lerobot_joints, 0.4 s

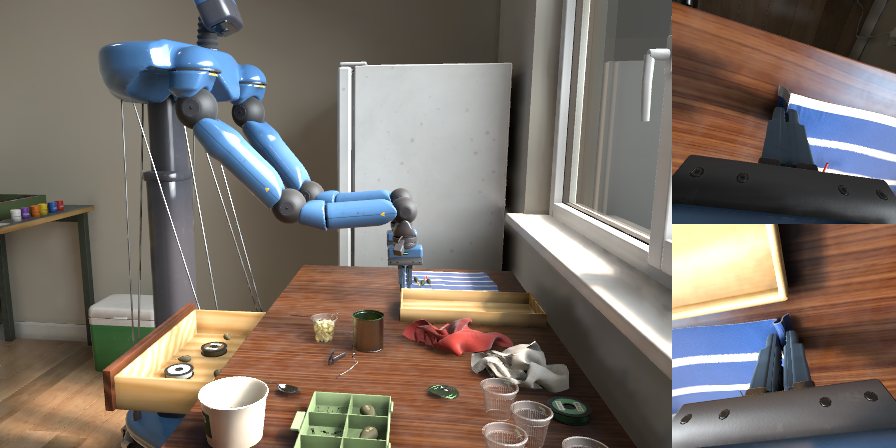R joints -7 37 58 0 -92 -85, 652 -144 769, 4 1 -100, -100 -4 -4, 8. L joints -13 34 62 -1 -94 -70, 630 92 769, 4 1 -100, 99 13 4, 2. Torso joints 606. Base. Camera 715 -1664 1215, -17 97 -17, 99 17 0
{"right_j1.pos": -7.2, "right_j2.pos": 37.1, "right_j3.pos": 57.6, "right_j4.pos": 0.0, "right_j5.pos": -92.5, "right_j6.pos": -85.3, "right_grip.pos": 9, "left_j1.pos": -13.0, "left_j2.pos": 34.4, "left_j3.pos": 62.3, "left_j4.pos": -0.8, "left_j5.pos": -94.4, "left_j6.pos": -69.6, "left_grip.pos": 2, "t1.pos": 605.8, "forward.pos": 0.0, "left.pos": 0.0, "turn_left.pos": 0.0}

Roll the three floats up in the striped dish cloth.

{"right_j1.pos": -7.9, "right_j2.pos": 28.0, "right_j3.pos": 73.1, "right_j4.pos": -0.4, "right_j5.pos": -96.6, "right_j6.pos": -84.1, "right_grip.pos": 8, "left_j1.pos": -14.3, "left_j2.pos": 26.3, "left_j3.pos": 75.8, "left_j4.pos": -1.8, "left_j5.pos": -97.7, "left_j6.pos": -70.0, "left_grip.pos": 2, "t1.pos": 605.9, "forward.pos": -0.2, "left.pos": 0.0, "turn_left.pos": 0.0}
